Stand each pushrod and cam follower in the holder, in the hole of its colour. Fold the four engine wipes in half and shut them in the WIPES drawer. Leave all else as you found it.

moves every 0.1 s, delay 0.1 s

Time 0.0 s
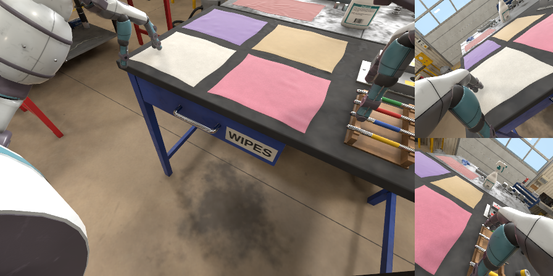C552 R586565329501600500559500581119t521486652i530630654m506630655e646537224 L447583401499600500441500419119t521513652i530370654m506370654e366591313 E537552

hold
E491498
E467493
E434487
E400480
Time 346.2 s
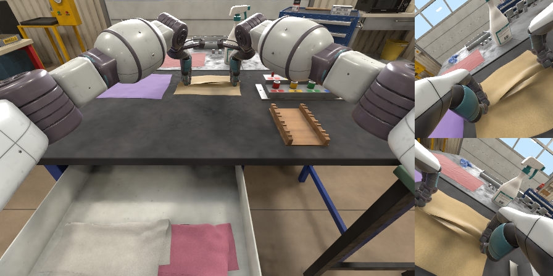C540 R530590452500600501500499600000t520551650i528568653m506576651e588544325 L477591453500600501500501400000t521447650i531436653m507429652e423548325 E500540

Rt505521492i501481493
R501503501 L500503500t503480492m500505499
Rt504522491i500481492m500499500
Rt504522491i499480492m500498500 Li497517492m500505498
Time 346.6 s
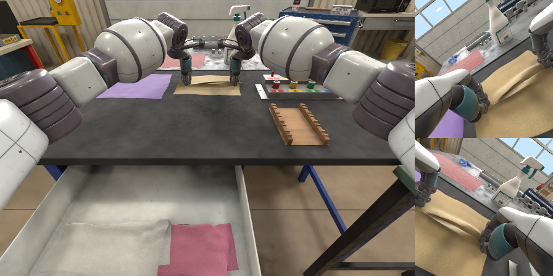C540 R531590452500600501500499600000t520552651i530567654m506575651e588544325 L477590453500600500500500400000t521446650i532437654m506430653e423548325 E500540

Lt504480492m500506498
Lt504480491i498518492
Rt505521492i497480492m500498500
Lt505479491
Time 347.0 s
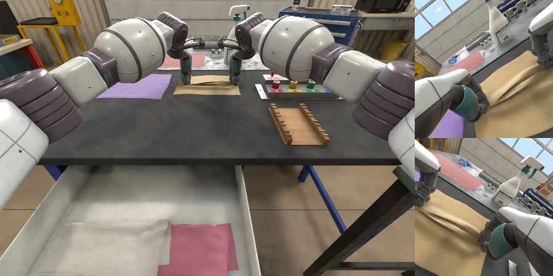C540 R531590452500600501500499600000t519555650i532566654m506573651e588544325 L477590453500600500500500400000t520446650i532437654m506431653e423548325 E500540

hold
Rt506521491i496480491m501497499 Li494514494
Lm501505497
Ri496479491 Li496515493m501506497
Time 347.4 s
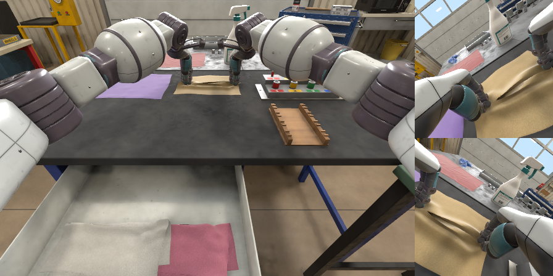C540 R530590452500600501500499600000t517556650i530565655m506573652e587544325 L477590453500600501500501400000t516443649i528438654m506432653e423548326 E500540

Li501518492
hold
Rt506521491m500496499
hold
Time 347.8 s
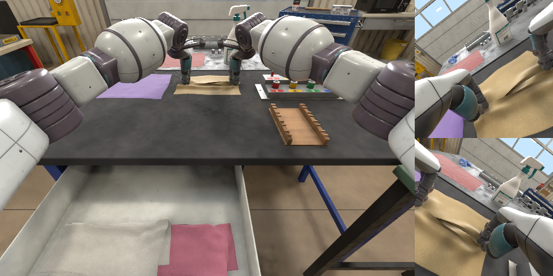C540 R531590452500600501500499600000t518556650i534563655m506573652e587544325 L477590453500600501500501400000t514443649i526439653m506431653e423548325 E500540

hold
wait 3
R500503501 L500503501
R500501501 L500501501
R499499501 L500499501
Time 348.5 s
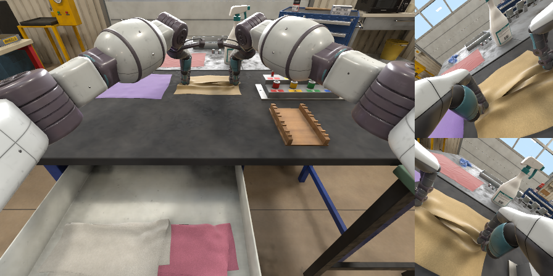C540 R531590452500600501500499600000t518556650i534563655m506573652e588544325 L477590453500600500500500400000t514444649i526440653m506431653e423548325 E500540

R499497501 L501496500
R498493500 L502493500
R498491500 L502491500
R498490500 L502490500
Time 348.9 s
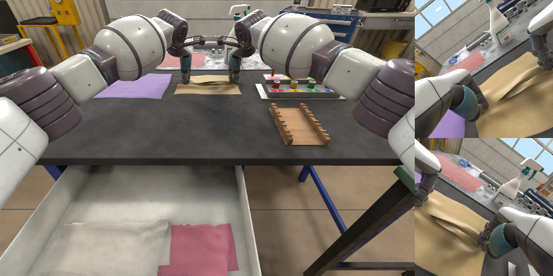C540 R530587452500600501500499600000t517557650i533562654m506574653e587542325 L477588453500600500500500400000t514443649i526440653m506431653e424546325 E500540

R499493500 L502491500
R500497501m500493497
R500499500 L500499501
hold
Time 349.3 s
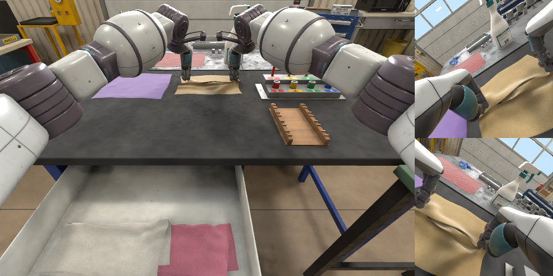C540 R530585452500600501500499600000t517561649i531554651m506576653e586541325 L478585453500600500500500400000t514443649i526440653m506431653e424545325 E500540

Li502515492
hold
R500500500 Lt510486495i502512494m500505498
Lt507494498i501506498m500502500
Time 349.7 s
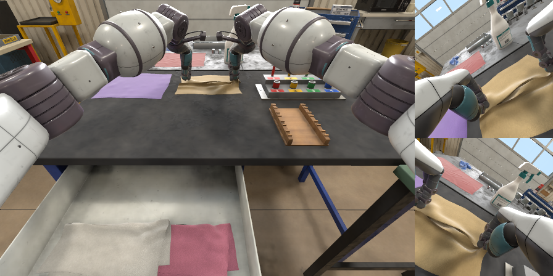C540 R530585452500600501500499600000t517561648i531554651m506576653e587541325 L478585453500600500500500400000t515443649i529440653m506431653e425545326 E500540

Lt506501500i501501500m500499500
Lt504508502i501497501m500497501
Li501497501
Li501497501
Lt503504501
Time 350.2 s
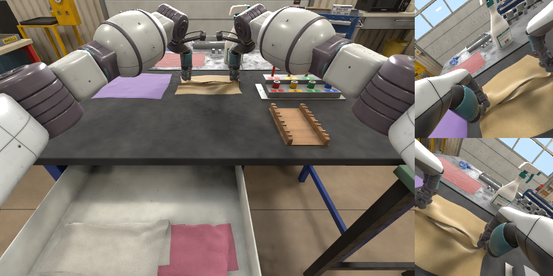C540 R530585452500600501500499600000t517561648i531554651m506576653e587541325 L477585453500600500500500400000t517448650i531438654m506428654e425545326 E500540

Lt501508501i500497501
Lt501503501m500503500
Lt501502501i500499500m500504500
Lt501500501i499500500m500504500
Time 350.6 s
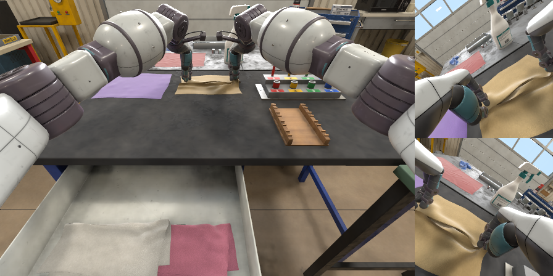C540 R530585452500600501500499600000t517561648i531554651m506576653e587541325 L477585453500600500500500400003t520455652i531434655m506429654e425545326 E500540

Lt501499501m500505500
Li499500500m500505500
Lt501498501i500501500
Lt501496501i499501500
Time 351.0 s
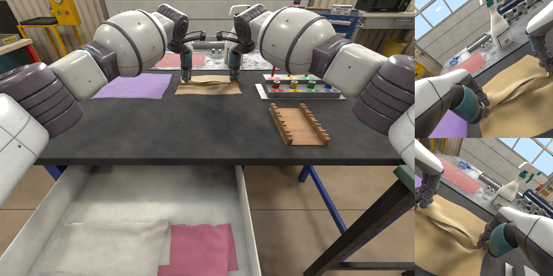C540 R530585452500600501500499600000t517561648i531554651m506576653e587541325 L477585453500600500500500400000t520454653i531434655m506434655e425545326 E500540

hold
Lt501497499i499502499
Lt501489496i500508496m500503498
Lt502483493i500512494m500505497
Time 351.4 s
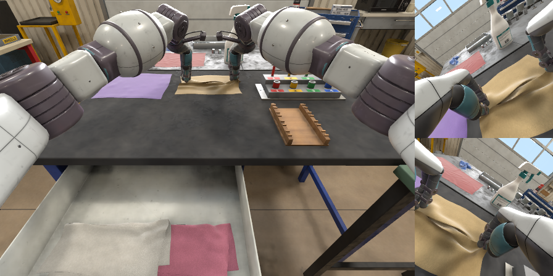C540 R530585452500600501500499600000t517562648i531554651m506576654e587541325 L477585453500600500500500400000t521451654i530435655m506436654e425545326 E500540

Lt502481493i499513495m500506497
Lt502489496i499508497m500502499
Lt501498499i500503499m500499501
Lt501501500i501501500
hold
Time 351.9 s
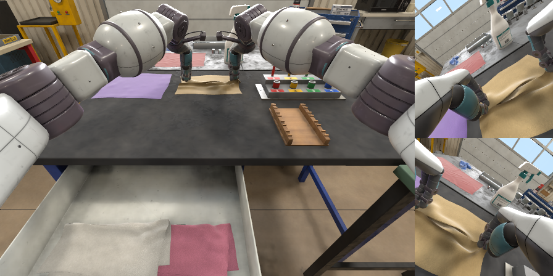C540 R530585452500600501500499600000t517562648i531554651m506576654e587541325 L477585453500600500500500400000t521449652i530436654m506438653e425545326 E500540

hold
L500498500m500499500
Rt507507497i498497498m501496498 L500497500t500503500i500497500m500494501
Rt505485503i499515503m500505500 L500496500t500514501i501485501m500486501
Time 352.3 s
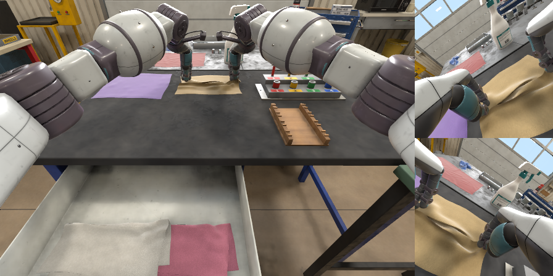C540 R530585452500600501500499600000t517562648i531554651m506576654e587541325 L477585453500600500500500400000t521451652i531435655m506436654e425545326 E500540

Rt504471505i501533505m500513501 L500496500t500522501i500479501m500482501
Rt504470505i500533504m500513501 L500496500t500521500i499478500m500479500
Rt504471505i501529504m500510501 L500497500i499485499
R500499501t502484501i499511499 L500498500t501505500i499493499m500490500
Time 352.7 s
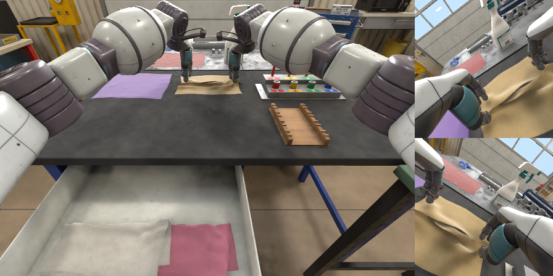C540 R530585452500600501500499600034t520534653i531586655m506589655e587541325 L477583453500600500500500400039t521473653i530412655m506414654e425544326 E500540

R500497502t502492500m500501500 L500499500
R500496503
R500496503
R500496503 L500500500
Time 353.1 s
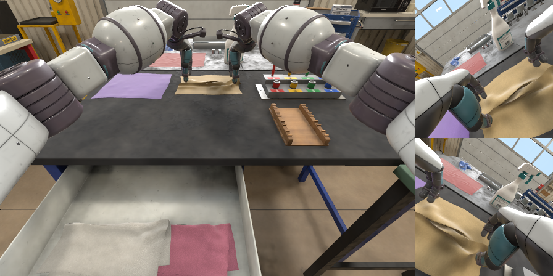C540 R530584453500600501500499600044t522526653i530590654m506590655e586541325 L478583453500600500500500400044t521474653i530410655m506410654e425544326 E500540

R500496503
hold
R500499501
hold
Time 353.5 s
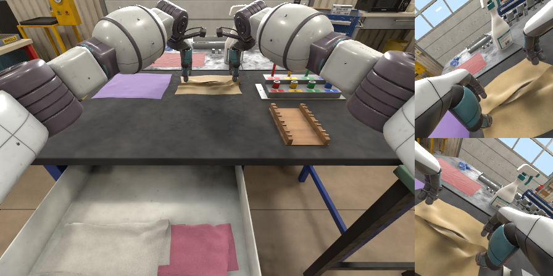C540 R530583454500600501500499600044t522526653i530590654m506590655e584540325 L478582453500600500500500400044t521474653i530410655m506410654e425544326 E500540

hold
Lt500501500i500499500m500499500
Lt500505500i500496500m500496500
Lt500508500i500492500m500492500
Lt500511500i500490500m500490500
R500501500 Lt500512500i500489500m500489500
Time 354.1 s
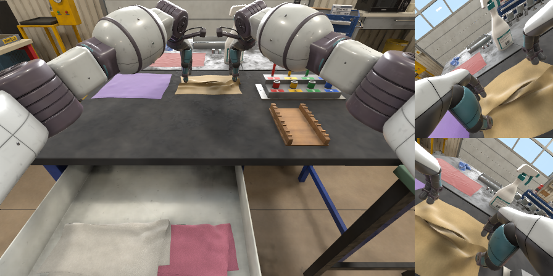C540 R530583454500600501500499600044t522526653i530590654m506590655e584540325 L478582453500600500500500400055t521479653i530404655m505404655e425544326 E500540

Lt500509500i500491500m500491500
hold
hold
Lt500501500
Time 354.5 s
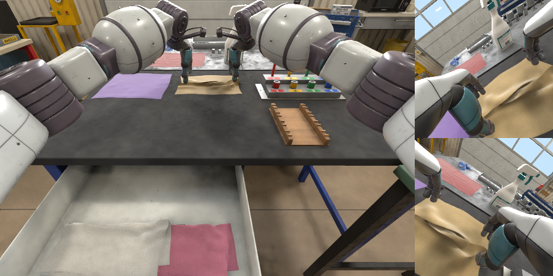C540 R530583454500600501500499600044t522526653i530590654m506590655e584540325 L478582453500600500500500400076t521490653i530394655m505394655e425544326 E500540

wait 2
R500501501 L499502500
R500502502 L499503500
R500503502 L499503500
R500504502 L500503500
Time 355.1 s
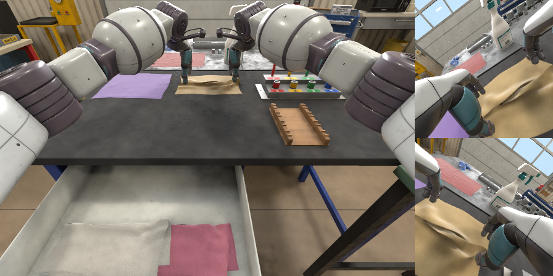C540 R530583454500600501500499600044t522526653i530590654m506590655e583540326 L477583453500600500500500400076t521490653i530394655m505394655e425544326 E500540

R500505502 L500505500
R500506501 L500507500
R500508500 L499508500
R501509500 L500508500
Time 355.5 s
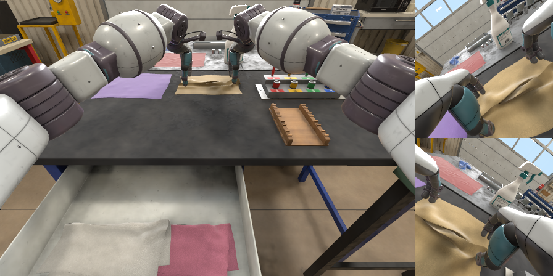C540 R530586455500600501500499600044t522526653i530590654m506590655e582541326 L477586453500600500500500400076t521490653i530394655m505394655e424546325 E500540

R501509500 L500508500
R500507500 L501507500
R500504500 L500504500
L500502500
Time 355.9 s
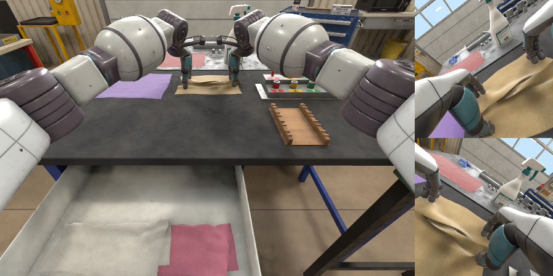C540 R530589455500600501500499600044t522526653i530590654m506590655e583543326 L477589453500600500500500400076t521490653i530394655m505394655e424547325 E500540

R500500500
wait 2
Rt500503501i500498501m500496500 Lt500497500i500503500m500504500
Rt500507501i500494501m500493500 Lt500493500i500506500m500507500
Rt500510500i500491500m500490500 Lt500490500i500510500m500510500
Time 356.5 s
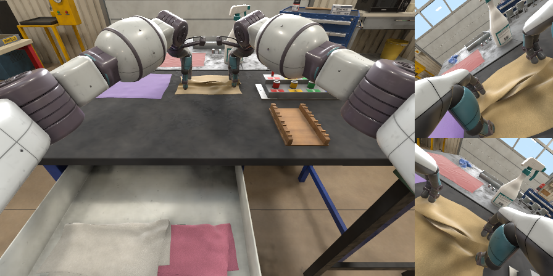C540 R530589455500600501500499600042t522527653i530589655m506589655e583543326 L477589453500600500500500400074t521489653i530395655m505395655e424548325 E500540

Rt500506500i500493500m500495500 Lt500489500i500511500m500511500
Rt500505500i500493500m500494500 Lt500490500i500511500m500511500
Rt500504500i500496500 Lt500491500i500511500m500511500
Rt500503499i500497499m500498499 Lt500491500i500511500m500511500
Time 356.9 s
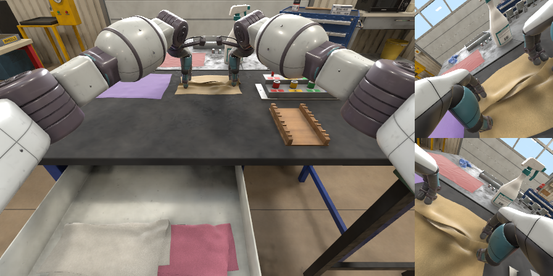C540 R530589455500600501500499600025t522535654i530580655m506580655e583543326 L477589453500600500500500400048t521477653i530408655m505409655e424548325 E500540

Rt499501500m500499500 Lt500490500i500511500m500511500
Rt499501500 Lt500490500i500506500m500505500
Lt500500499
Lt500496499i500505499m500503499
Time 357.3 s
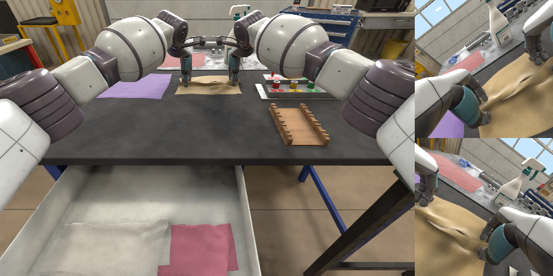C540 R530589455500600501500499600021t521537653i530578654m506579655e583543326 L477589453500600500500500400026t521466654i530419655m506419655e424548325 E500540

Lt500499500i500502500m500502500
Lt500499500m500501500
Lt500496499i500503499m500501499
Lt500498500i500499500m501500500
Li500499500
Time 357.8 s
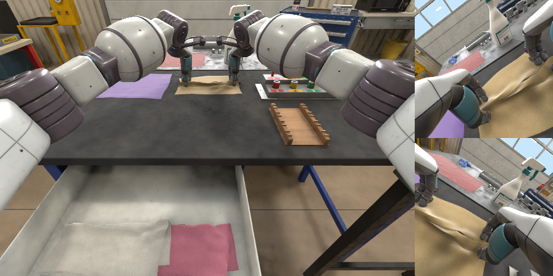C540 R530589455500600501500499600020t521538653i530578654m506578655e583543326 L477589453500600500500500400023t522465653i530422655m506421654e424548325 E500540

Lm500499501
hold
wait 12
L500499500499500500500t500504500i500496500m500497500
L500498500498500500500t500507500i500493500m500493500
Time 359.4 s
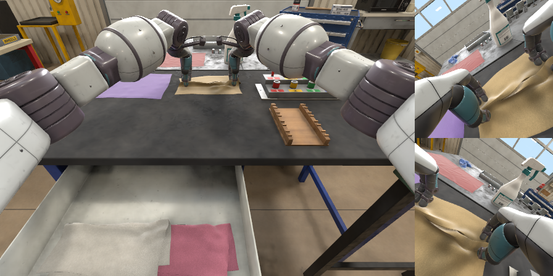C540 R530589455500600501500499600020t521538653i530578654m506578655e583543326 L477589453500600500500500400022t522463653i530421655m506421655e424548325 E500540

L500498501497500500500t500510500i500490500m500490500
L500499501497500500500t500511500i500489500m500489500
L500500500498500500500t500510500i500490500m500490500
L500500500
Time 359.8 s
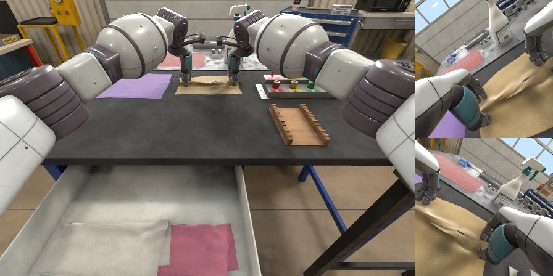C540 R530589455500600501500499600020t521538653i530578654m506578655e583543326 L477589453500600496500496400041t521473653i530411655m506411655e427546326 E500540

hold
hold
hold
hold
hold
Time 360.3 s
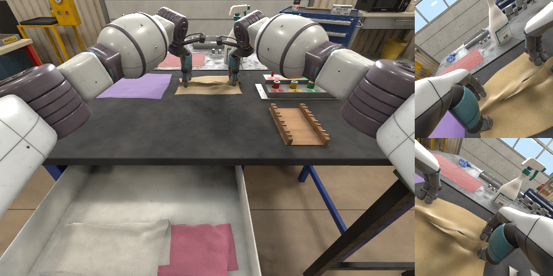C540 R530589455500600501500499600020t521538653i530578654m506578655e583543326 L477589453500600496500496400054t521479653i530405655m506405655e428546326 E500540

hold
L500501500
L500502500
hold
L500501500
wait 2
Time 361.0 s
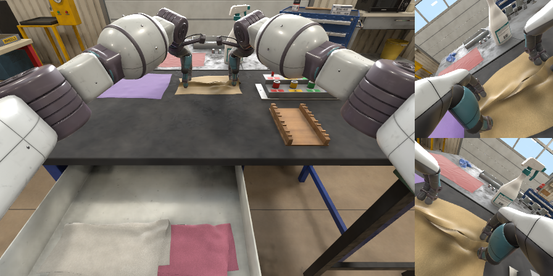C540 R530589455500600501500499600020t521538653i530578654m506578655e583543326 L477589453500600496500496400054t521479653i530405655m506405655e428546326 E500540

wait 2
L500501500
hold
L500501500
L500501500
L500502500
hold
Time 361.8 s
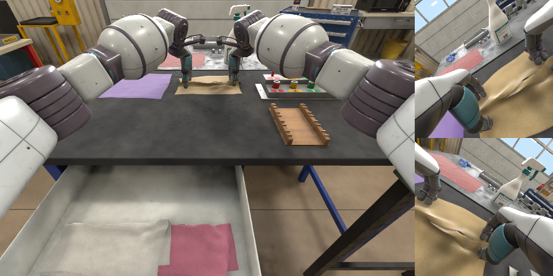C540 R530589455500600501500499600020t521538653i530578654m506578655e583543326 L477590453500600496500496400054t521479653i530405655m506405655e428547326 E500540

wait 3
L500502500t500503500i500497500m500497500
Lt500507500i500494500m500492500
Lt500510500i500490500m500487500
Lt500511500i500486500m501483500
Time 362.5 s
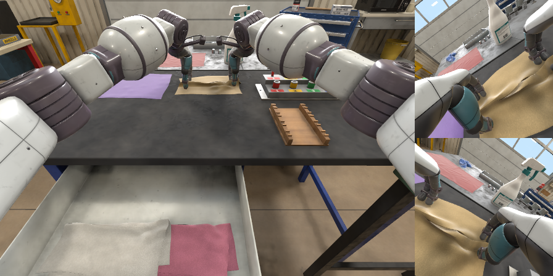C540 R530589455500600501500499600020t521538653i530578654m506578655e583543326 L477590453500600496500496400061t521483653i530402655m506402654e428547326 E500540

R500501501 L500501501t500512500i500483499m501480499
Lt500512500i499481499m501479499
Lt500512500i499483498m500479498
Lt500510500i500493500m500481499
